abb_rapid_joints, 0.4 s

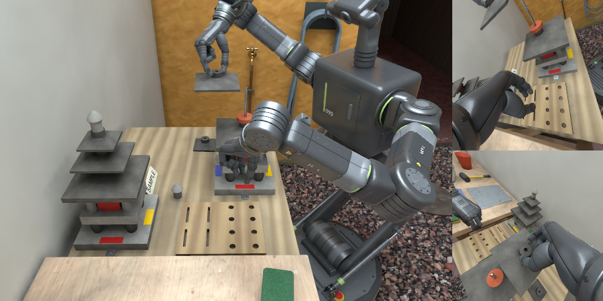R joints 140 45 -96 100 105 -73 63, 480 -116 358, -2 34 -94, 100 7 0, 16, tips 15 24 124, 15 66 126, 7 45 62, -10 43 56, -22 42 51. L joints 94 36 -59 76 108 -92 -44, 535 149 197, 0 0 -100, -1 100 0, 20, tips 15 -29 125, 23 -64 125, 7 -64 125, -10 -40 66, -21 -39 59. Torso joints 216. Base. Camera 857 695 700, -37 -74 -56, -89 45 0
T_ROB_R: MoveAbsJ [140.5,45.0,-95.5,100.4,104.5,-72.9,62.8], vmax, fine, tool0;
T_ROB_R: g_MoveTo 16.0;
T_ROB_R: Set_thumb [14.8,24.4,124.0];
T_ROB_R: Set_index [15.0,65.8,125.6];
T_ROB_R: Set_middle [6.7,45.1,62.4];
T_ROB_R: Set_ring [-10.0,43.3,55.5];
T_ROB_R: Set_little [-21.8,41.7,51.0];
T_ROB_L: MoveAbsJ [93.9,36.1,-59.4,76.4,108.4,-91.9,-44.5], vmax, fine, tool0;
T_ROB_L: g_MoveTo 20.0;
T_ROB_L: Set_thumb [14.6,-29.0,124.9];
T_ROB_L: Set_index [23.4,-64.0,125.5];
T_ROB_L: Set_middle [6.7,-64.0,125.3];
T_ROB_L: Set_ring [-10.3,-40.4,66.2];
T_ROB_L: Set_little [-21.1,-39.1,59.3];
Set_torso [215.8];
Set_base [0.0,0.0,0.0];

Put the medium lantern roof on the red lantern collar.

T_ROB_R: MoveAbsJ [146.6,42.8,-93.8,109.5,107.2,-74.4,74.9], vmax, fine, tool0;
T_ROB_R: g_MoveTo 1.1;
T_ROB_R: Set_thumb [16.1,41.0,119.9];
T_ROB_R: Set_index [17.4,49.5,121.1];
T_ROB_R: Set_middle [6.7,45.1,62.3];
T_ROB_R: Set_ring [-10.1,43.6,55.3];
T_ROB_R: Set_little [-21.4,41.7,51.0];
T_ROB_L: MoveAbsJ [94.1,36.0,-59.4,76.2,108.4,-92.1,-44.4], vmax, fine, tool0;
T_ROB_L: g_MoveTo 20.3;
T_ROB_L: Set_thumb [14.7,-28.7,124.0];
T_ROB_L: Set_index [23.3,-64.2,125.5];
T_ROB_L: Set_middle [6.7,-63.8,125.9];
T_ROB_L: Set_ring [-10.3,-40.4,66.3];
T_ROB_L: Set_little [-21.5,-39.1,58.7];
Set_torso [214.4];
